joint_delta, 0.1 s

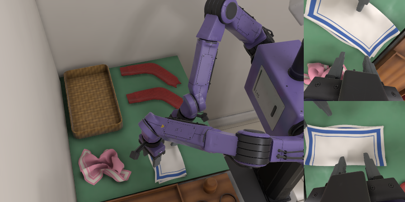R joints 141 -1 37 115 -66 -35 89, 466 -25 827, 36 5 -93, 23 -97 4, 48. L joints 120 9 44 77 -27 -75 -87, 565 64 850, 1 0 -100, -44 90 0, 49. Torso joints 650. Base. Camera 688 678 1976, -12 -61 -78, -98 19 1

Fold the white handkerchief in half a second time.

R500456500504453507658500 L469475533456495461409500 B500500500
